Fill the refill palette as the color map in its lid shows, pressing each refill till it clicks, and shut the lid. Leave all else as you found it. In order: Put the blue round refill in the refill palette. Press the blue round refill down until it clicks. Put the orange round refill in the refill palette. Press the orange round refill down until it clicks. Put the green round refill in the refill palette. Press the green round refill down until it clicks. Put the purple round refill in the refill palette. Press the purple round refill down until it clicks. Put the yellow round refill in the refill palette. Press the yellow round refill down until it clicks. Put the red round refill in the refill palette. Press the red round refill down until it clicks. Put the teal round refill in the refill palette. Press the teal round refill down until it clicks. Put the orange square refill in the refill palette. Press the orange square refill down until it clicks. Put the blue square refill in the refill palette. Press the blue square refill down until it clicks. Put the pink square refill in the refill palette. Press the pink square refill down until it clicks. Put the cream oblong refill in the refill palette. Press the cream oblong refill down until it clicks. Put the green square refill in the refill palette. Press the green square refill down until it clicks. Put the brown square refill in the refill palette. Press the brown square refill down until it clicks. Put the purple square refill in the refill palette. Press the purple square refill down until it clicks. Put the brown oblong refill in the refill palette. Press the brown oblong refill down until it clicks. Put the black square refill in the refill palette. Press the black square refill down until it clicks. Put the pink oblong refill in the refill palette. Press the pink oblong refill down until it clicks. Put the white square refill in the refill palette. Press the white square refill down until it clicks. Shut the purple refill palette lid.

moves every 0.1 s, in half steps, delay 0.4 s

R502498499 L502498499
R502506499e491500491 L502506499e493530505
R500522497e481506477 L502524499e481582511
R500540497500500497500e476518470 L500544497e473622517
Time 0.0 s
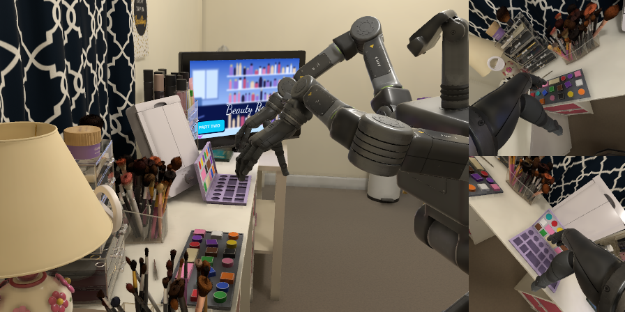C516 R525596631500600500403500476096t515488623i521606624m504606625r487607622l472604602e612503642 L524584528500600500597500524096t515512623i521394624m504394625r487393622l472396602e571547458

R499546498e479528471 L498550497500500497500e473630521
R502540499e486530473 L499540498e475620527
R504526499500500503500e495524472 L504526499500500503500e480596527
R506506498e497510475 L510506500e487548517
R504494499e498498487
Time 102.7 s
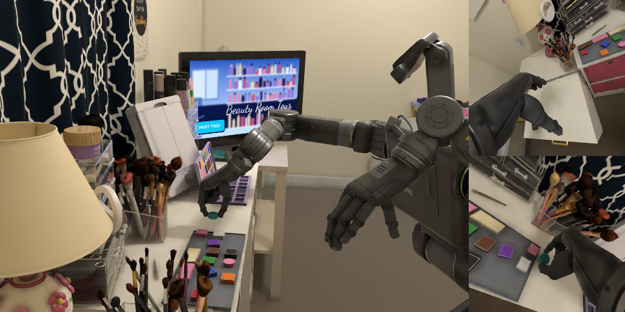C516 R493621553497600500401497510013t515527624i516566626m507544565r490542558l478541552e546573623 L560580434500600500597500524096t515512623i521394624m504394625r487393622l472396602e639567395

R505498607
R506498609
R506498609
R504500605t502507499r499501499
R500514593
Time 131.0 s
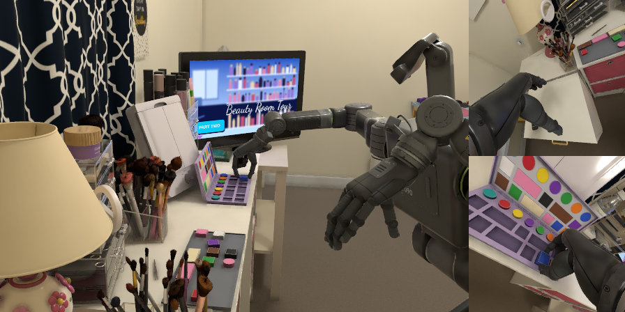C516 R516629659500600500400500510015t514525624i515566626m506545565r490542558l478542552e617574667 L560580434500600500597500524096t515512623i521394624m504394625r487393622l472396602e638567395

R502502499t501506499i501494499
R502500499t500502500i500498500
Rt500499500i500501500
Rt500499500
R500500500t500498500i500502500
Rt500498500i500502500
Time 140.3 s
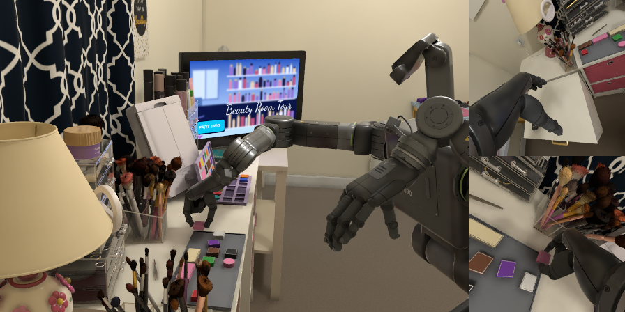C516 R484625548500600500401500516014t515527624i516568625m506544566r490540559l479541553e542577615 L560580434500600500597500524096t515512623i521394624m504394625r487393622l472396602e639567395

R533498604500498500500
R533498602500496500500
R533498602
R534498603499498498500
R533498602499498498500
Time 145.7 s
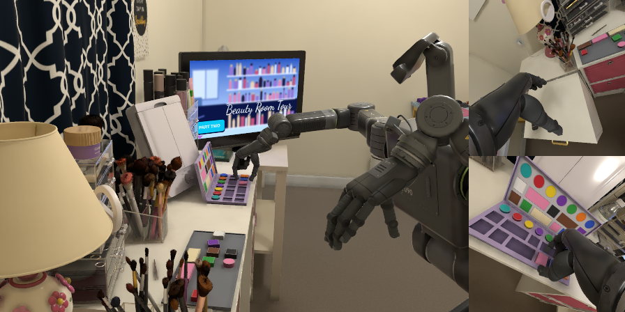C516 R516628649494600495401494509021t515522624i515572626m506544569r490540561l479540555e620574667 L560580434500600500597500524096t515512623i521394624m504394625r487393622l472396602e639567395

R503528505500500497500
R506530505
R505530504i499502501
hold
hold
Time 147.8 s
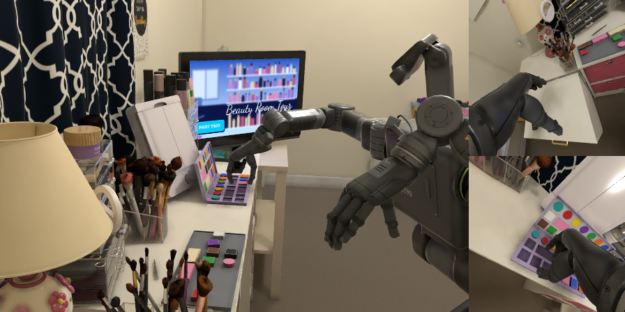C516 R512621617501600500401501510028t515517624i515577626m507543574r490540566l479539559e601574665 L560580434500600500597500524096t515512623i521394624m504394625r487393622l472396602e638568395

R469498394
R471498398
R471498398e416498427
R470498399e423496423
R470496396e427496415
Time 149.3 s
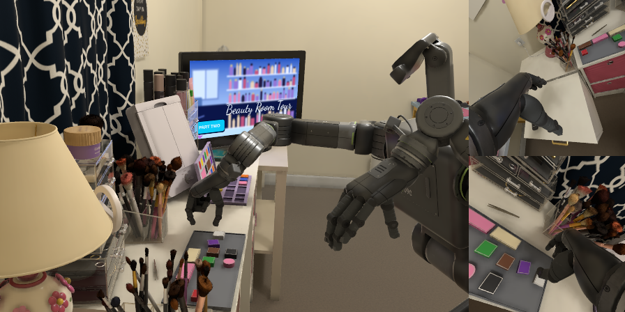C516 R487621533501600500401501511028t515517624i515577626m507543574r490540566l479539559e540574608 L560580434500600500597500524096t515512623i521394624m504394625r487393622l472396602e639567395

R493530476
R497522495
hold
hold
hold
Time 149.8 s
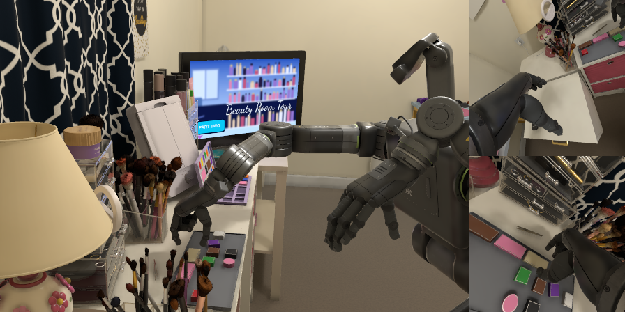C516 R480625512501600501401501511028t515517624i515577626m507543574r490540566l479539559e536576583 L560580433500600500597500524096t515512623i521394624m504394625r487393622l472396602e639567395

hold
hold
R502500506
hold
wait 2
R500508503
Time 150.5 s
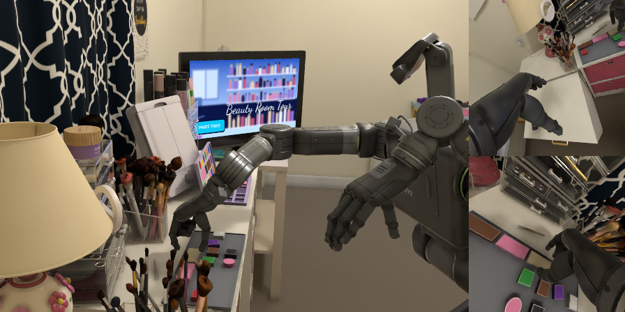C516 R480626511501600500401501511028t515517624i515577626m507543574r490540566l479539559e536577582 L560580434500600500597500524096t515512623i521394624m504394625r487393622l472396602e639567395

R500518503
R502522503
R501516502t500503500i500496500
R501510502t500508500i500490500
R501504502t500512500i500488500
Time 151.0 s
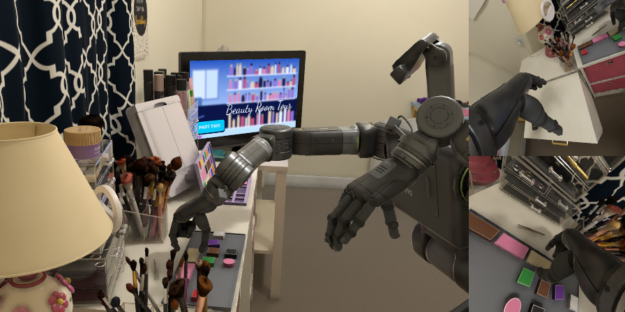C516 R480628512501600500401501511028t515517624i515577626m507543574r490540566l479539559e536578583 L560580434500600500597500524096t515512623i521394624m504394625r487393622l472396602e639567395

Rt500504499i500495499
Rt501508499i501491498m500500497r500500497l500500498
hold
Rm500500497r500500497l501500497
R502494503t500507498m500500497r500500497
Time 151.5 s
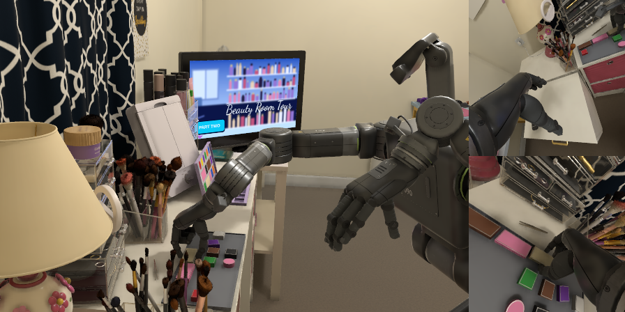C516 R480632512501600500401501511016t515525624i515568626m507543574r490540566l479539559e536580583 L560580434500600500597500524096t515512623i521394624m504394625r487393622l472396602e639567395

R502476503i501492498m500500497l501501498e498484501
R504456509m500500497r500500497l500500498e497474507
R510446535m500500497l500500498e500472534
R519450568e504476568
R525468593m500500497r499501498l500501498
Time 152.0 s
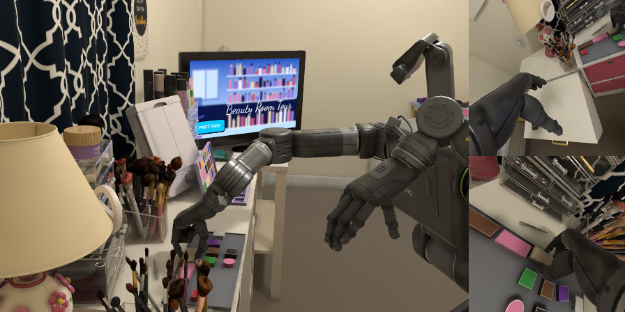C516 R480632512501600500401501511014t515526624i515567625m507544570r490540562l479539556e536580583 L560580434500600500597500524096t515512623i521394624m504394625r487393622l472396602e639567395

R530488604
R532500610
R532500610m500501500r500502499l500501499e532500603
R532498610e540496604
R532496610500498500500e548498601
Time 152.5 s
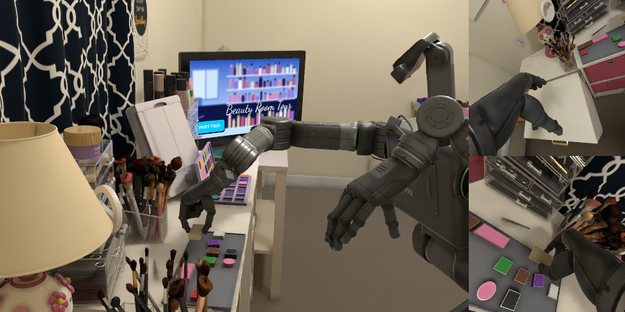C516 R484621527500600500401500511014t515526624i515567625m507544565r490541558l479540553e537574596 L560580434500600500597500524096t515512623i521394624m504394625r487393622l472396602e639567395

R532498610e556502595
R532498610e563502592
R532500610e569500586
R532500607
R531498608
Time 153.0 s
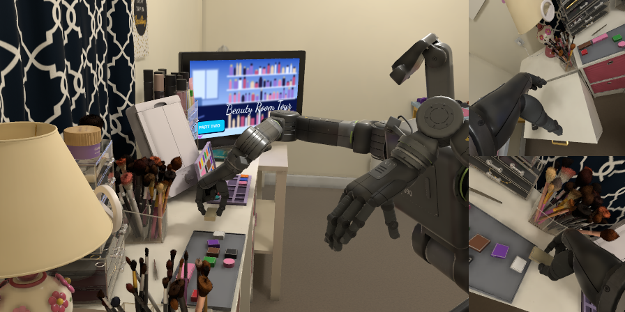C516 R492621556500600500401500510015t515526624i515567625m507544565r490543557l478541552e546575625 L560580434500600500597500524096t515512623i521394624m504394625r487393622l472396602e639567395

R532498610
R532498607
R532498607
R532498607
R529498607
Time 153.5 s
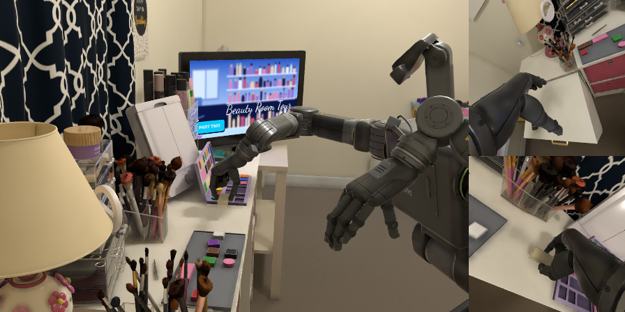C516 R500621585500600500401500510015t515526624i515567625m507545565r490543557l478541552e566575648 L560580434500600500597500524096t515512623i521394624m504394625r487393622l472396602e639567395

R531498606
R531500606
R529508600
R525520583e565502512
R517534552
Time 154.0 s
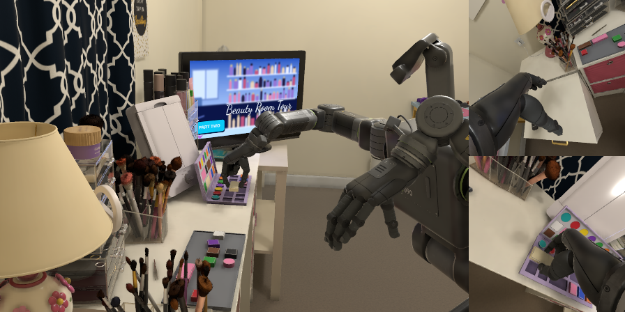C516 R508621614500600500401500510015t515526624i515567625m507545565r490543557l478541552e591575662 L560580434500600500597500524096t515512623i521394624m504394625r487393622l472396602e638567395

R507538520
R502524503
hold
R502498499
hold
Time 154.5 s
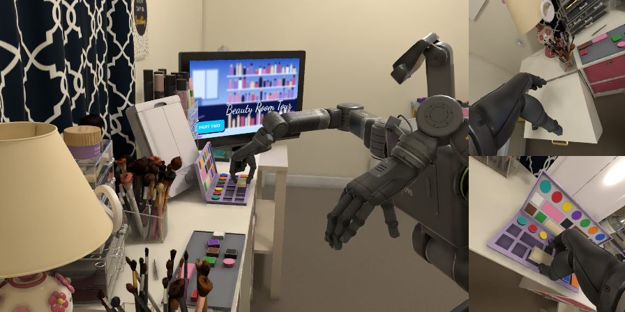C516 R514627635500600500400500510015t515526624i515567625m507545565r490543557l478541552e609574666 L560580434500600500597500524096t515512623i521394624m504394625r487393622l472396602e638567395

R502498499500498500500
hold
R500500500500502500500
R502502499
R502506499500502500500
R502504499
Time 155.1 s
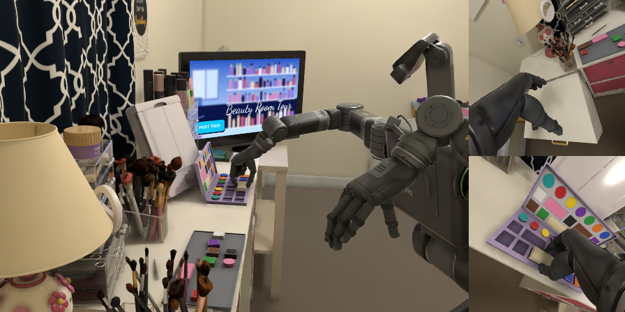C516 R514629635500600500400500509015t515526624i515567625m507545565r490543557l478541552e610574666 L560580434500600500597500524096t515512623i521394624m504394625r487393622l472396602e638567395

R502502499t501504499i501497499
R502500499t501500500i500499500
R502500499t500499500i500501500
Rt500498500i500501500
Rt499498500i500502500
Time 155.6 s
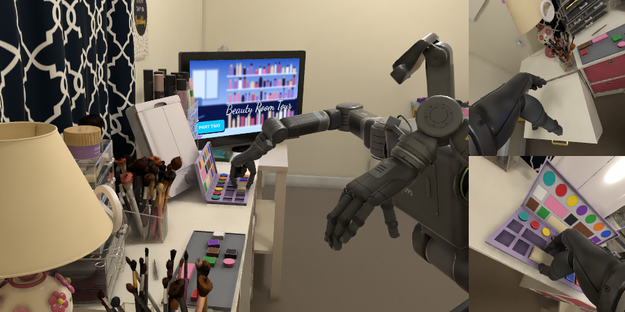C516 R514630635500600500401500511015t515526624i515567625m507545565r490543557l478541552e609574666 L560580434500600500597500524096t515512623i521394624m504394625r487393622l472396602e638567395

Rt500498500i500503500
hold
Ri500501500
Ri500501500m500499504r500500503l500500502
Rm500500506r500500504l500499503
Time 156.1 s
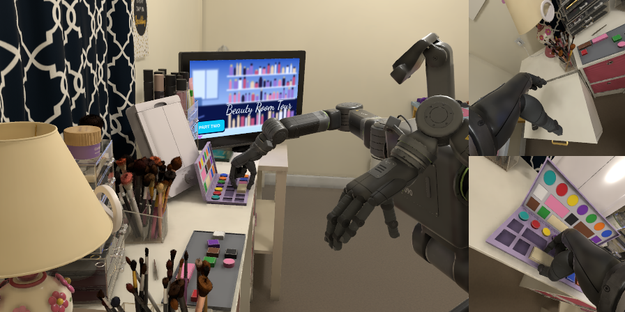C516 R514631635500600500401500511019t515523624i515569625m507545565r490543557l478541552e609574666 L560580434500600500597500524096t515512623i521394624m504394625r487393622l472396602e638567395

Rm499500506r500499503
Rt500499500m499500505r500499502l501497504
Rr500498504l501498503
Rm500500502l501499503
Rr500499503
R500498497m500500501r500500502
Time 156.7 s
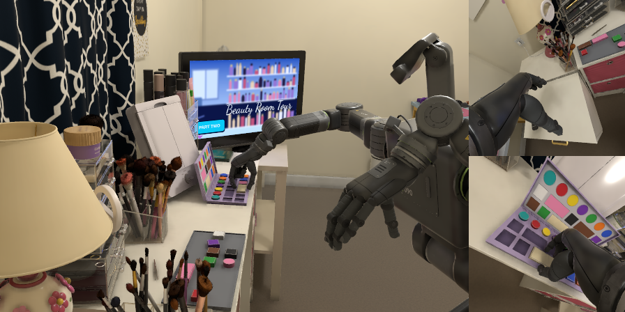C516 R514631635500600500401500511021t515522624i515572625m507544570r490542560l478540555e609574666 L560580434500600500597500524096t515512623i521394624m504394625r487393622l472396602e638567395

Rl500501501
R502498496r500500501
hold
hold
R500484500
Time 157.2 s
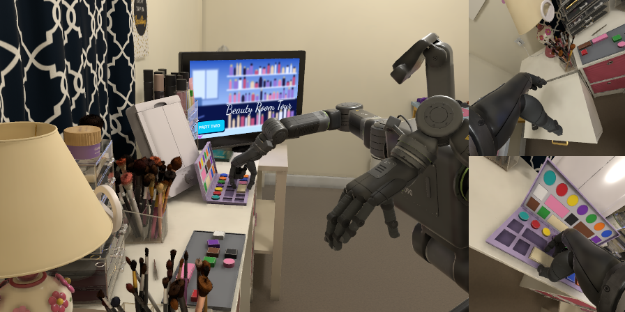C516 R514631635500600500401500511021t515522624i515572625m506544574r490540565l479538558e609574666 L560580434500600500597500524096t515512623i521394624m504394625r487393622l472396602e638567395

R504472499
R522476499
R538490498500498500500
R535504497
R520512498
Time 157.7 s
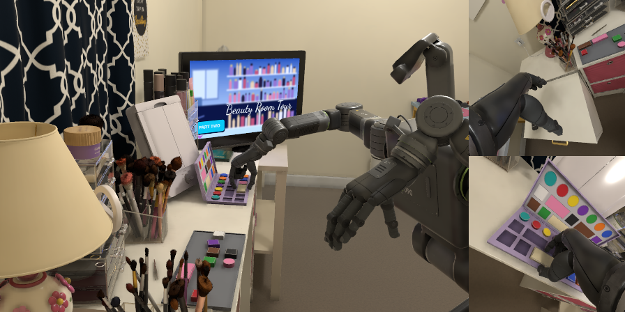C516 R514630634500600500401500511021t515522624i515572625m506543574r490540566l479539559e609574666 L560580434500600500597500524096t515512623i521394624m504394625r487393622l472396602e638567395

R508522501
R503526505
R505528504
R506532505i500502501
R505530507501500494500
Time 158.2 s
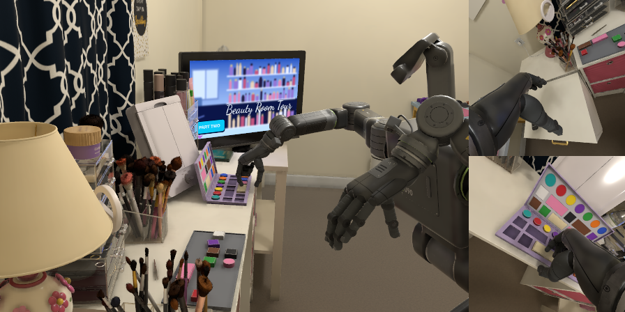C516 R520629634500600500400500510021t515522624i515572625m506543574r490540566l479539559e615573667 L560580434500600500597500524096t515512623i521394624m504394625r487393622l472396602e638567395

hold
R505530504i499503501
hold
R505526504i499503502
R504510502i499504502
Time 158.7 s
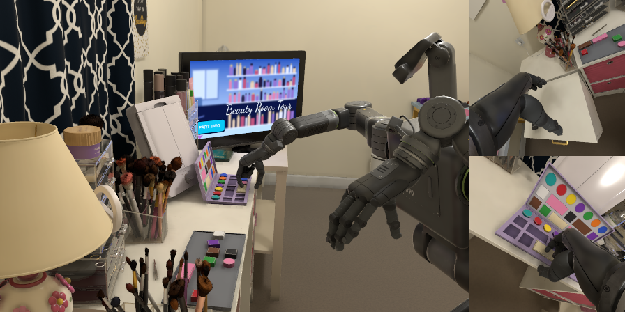C516 R520630634496600500401496509021t515522624i516571625m506543574r490540566l479539559e616573667 L561580433500600500597500524096t515512623i521394624m504394625r487393622l472396602e639567395

R503488498
R497464485
R491444467i500500499
R486454436499500498500i500498499
R482478410497500500500
R477494396497500500500i500499500
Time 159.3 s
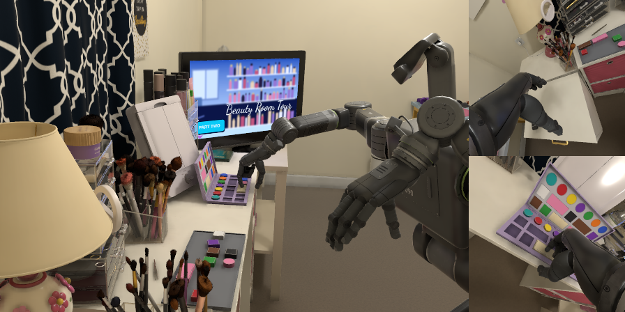C516 R521629634499600500400499510022t515522624i515574626m506543574r490540566l479539559e616573667 L560580434500600500597500524096t515512623i521394624m504394625r487393622l472396602e638567395

R474498395494502499500
R477498396493502500500
R477498396494502502500
R478498397494502502500e411502465
R478498397493500500500e410498456
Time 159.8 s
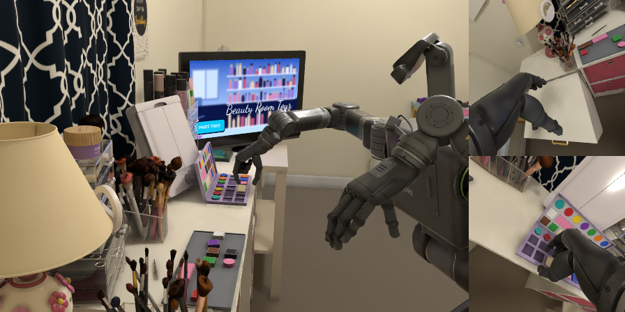C516 R517621618500600499400500510022t515521624i515573625m506544574r490540566l479539559e602574665 L560580434500600500597500524096t515512623i521394624m504394625r487393622l472396602e638567395

R477496396491500501500
R479500395493502500500
R478496397494502502500
R479498395492502503500
R480498396491502501500
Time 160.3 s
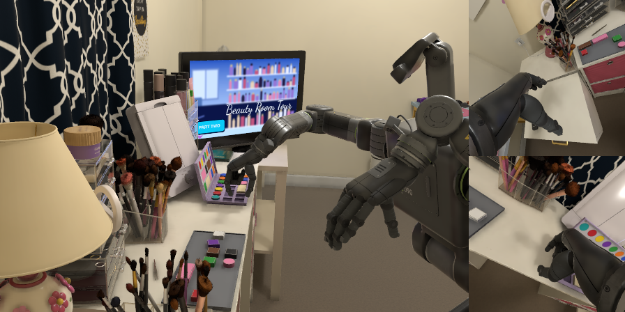C516 R510621588499600492401500511022t515521624i515573626m506544574r490540566l479539559e578575656 L560580434500600500597500524096t515512623i521394624m504394625r487393622l472396602e638567395

R478498397493500500500e434502422
R477498399494500502500e441500417
R478500397492502503500e447502415
R480500396494502502500e451506410
R480498399496500501500e458504410
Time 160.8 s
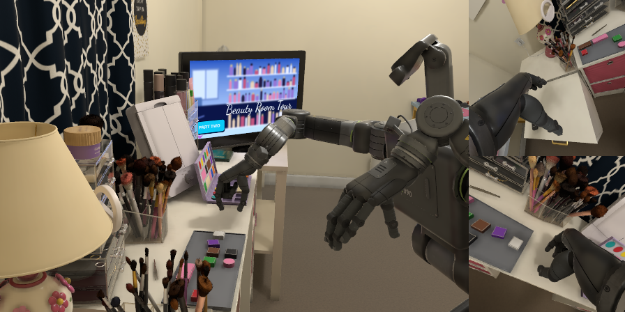C516 R505621562498599486401500513022t515521624i515573626m506544574r490540566l479539559e556576638 L560580434500600500597500524096t515512623i521394624m504394625r487393622l472396602e638568395

R478498397496500501500e463502406
R477498399e469502402
R480502404e477504403
R482508412e485506410
R488524442e492514437
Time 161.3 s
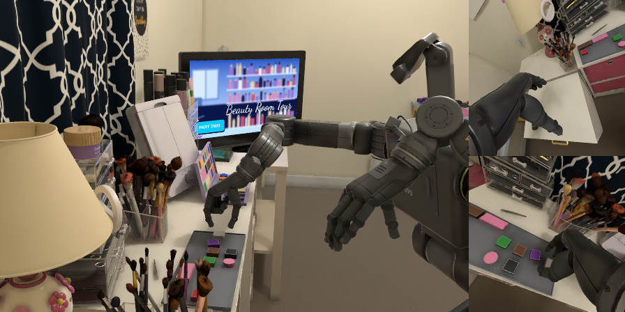C516 R498621531498598481401501514022t515521624i515573626m506544574r490540566l479539559e542577615 L560580434500600500597500524096t515512623i521394624m504394625r487393622l472396602e639567395

R493530473e498518470
R498520494e500512490
hold
hold
hold
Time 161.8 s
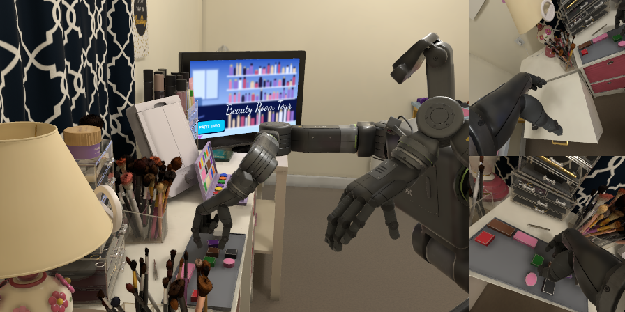C516 R493624507498598480401501514022t515521624i515573626m506544574r490540566l479539559e537578591 L560580433500600500597500524096t515512623i521394624m504394625r487393622l472396602e639567395

hold
hold
R501498504
hold
hold
R502498503
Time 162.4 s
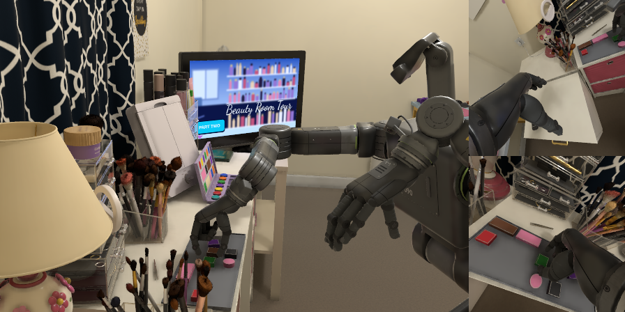C516 R492627506497598479401500514022t515521624i515573626m506544574r490540566l479539559e537579590 L560580434500600500597500524096t515512623i521394624m504394625r487393622l472396602e639567395

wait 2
R501510502
R501520504
R502522503
R501516502t500502501i500497500
R501510502t500504501i500494500
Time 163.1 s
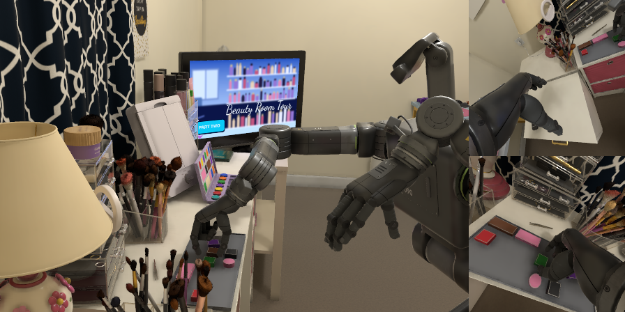C516 R492627506497598479401500514022t515521624i515573626m506544574r490540566l479539559e537580591 L560580434500600500597500524096t515512623i521394624m504394625r487393622l472396602e639567395

R501504502t500504500
Rt500506500i500494500
Rt500505499i500496499
Rt500508498i501492498m500500497r500500497l500500498
hold
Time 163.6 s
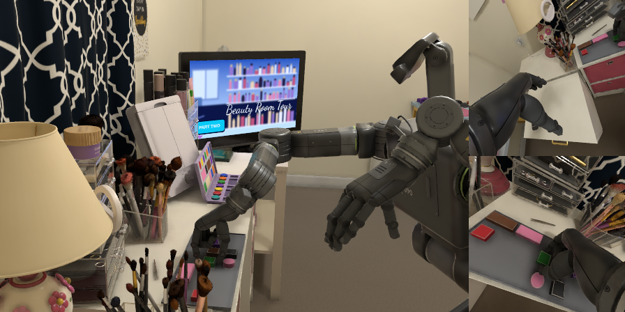C516 R492632506497598479401500514017t515524625i515569626m506544574r490540566l479539559e537582591 L560580434500600500597500524096t515512623i521394624m504394625r487393622l472396602e639567395

R501494502t501508498i501492498m500500497r500500497l501500497
R502476503m500500497r500500497
R501454509m500500497r500500497l501501498
R507446537m500500497r500500497l500500498
R513450570e508472566
R517470596m500500497r500501498l500501498e516480592
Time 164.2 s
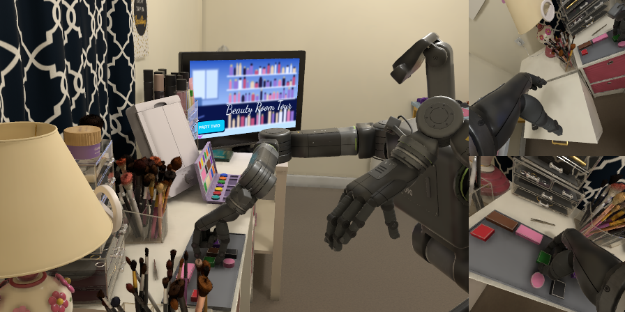C516 R492632506498598479401500514014t515526624i515567625m506544571r490540563l479539557e537582591 L560580434500600500597500524096t515512623i521394624m504394625r487393622l472396602e639567395

R521488608500498500500e526494602
R521498613e535502608
R520498611m500501499r499501499l500501499e543500602
R521498613500498500500e552500600
R523498611e561498599
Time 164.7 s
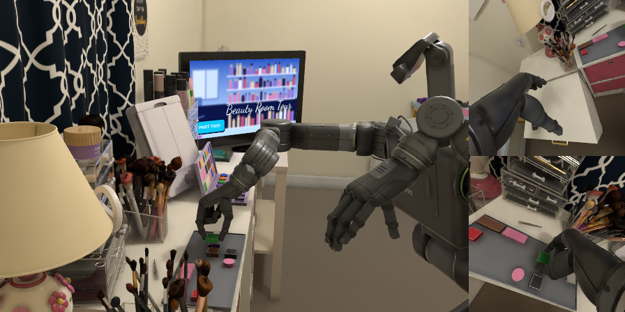C516 R494621516497598479401500514014t515526624i515567625m506544567r490540560l479540554e539577603 L560580434500600500597500524096t515512623i521394624m504394625r487393622l472396602e639567395

R522500614500498497500
R521498613500498497500
R520498611500498500500
R522500610500498500500
R521498613
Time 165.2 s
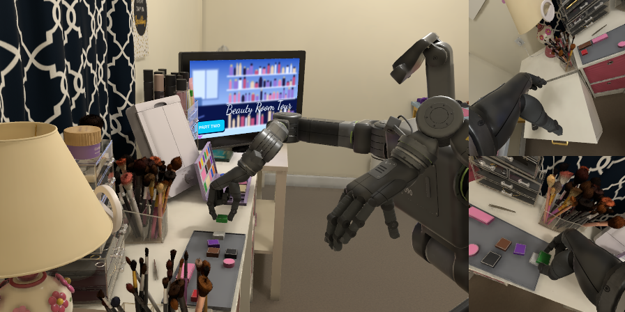C516 R500621549497598479401499512015t515526624i515567625m506545565r490542558l478542552e551577632 L560580434500600500597500524096t515512623i521394624m504394625r487393622l472396602e639567395

R523498611
R523498611502498499500
R520498611
R520498611
R522500610
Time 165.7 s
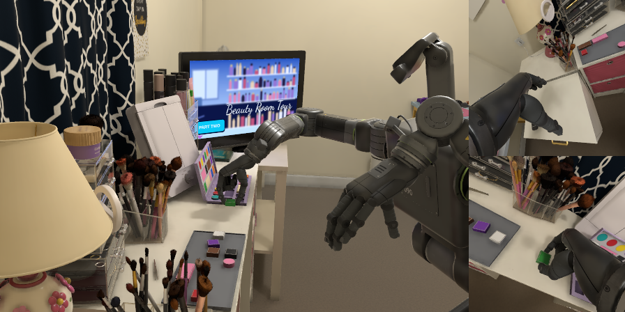C516 R505621578498598479401500511015t515526624i515567625m506545565r490542558l478542552e574576653 L560580434500600500597500524096t515512623i521394624m504394625r487393622l472396602e639567395

R522510603e580496522
R518522588
R510534552
R505538521500500500500
R502524503
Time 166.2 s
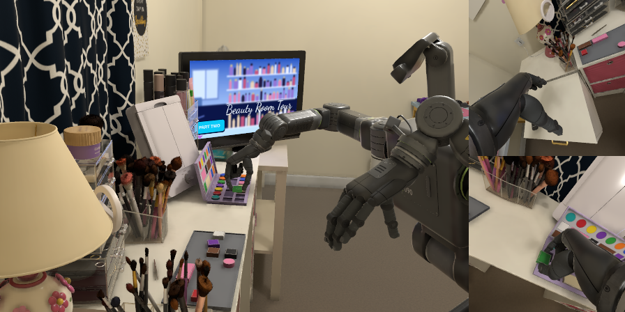C516 R510621608498598480400501510015t515526624i515567625m506545565r490542558l478542552e599574664 L560580434500600500597500524096t515512623i521394624m504394625r487393622l472396602e639567395

hold
hold
R502498499
hold
hold
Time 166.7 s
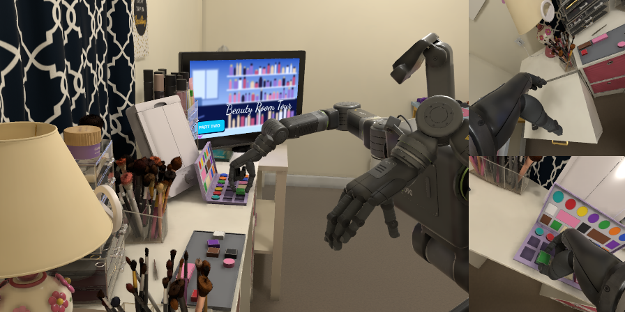C516 R513629621498598479400500510015t515526624i515567625m506545565r490542558l478542552e607573666 L560580434500600500597500524096t515512623i521394624m504394625r487393622l472396602e638567395

hold
R500498497
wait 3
R502502499
R502506499500498500500
R502506499
R500504500t500506499i501494499
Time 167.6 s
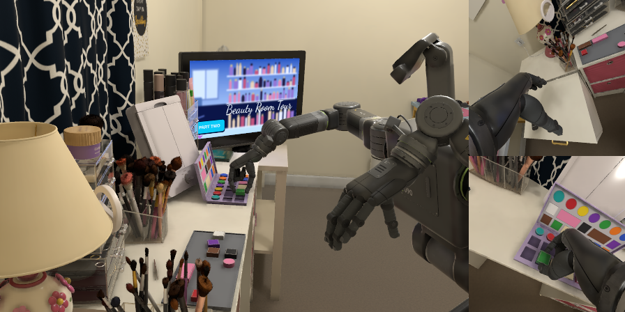C516 R513629620498598479400500510015t515526624i515567625m506545565r490542558l478542552e607573666 L560580434500600500597500524096t515512623i521394624m504394625r487393622l472396602e638567395

Rt500502500i500498500
R502500499t500499500i500501500
Rt500499500i500501500
Rt500498500i500502500
Rt500497500i500502500
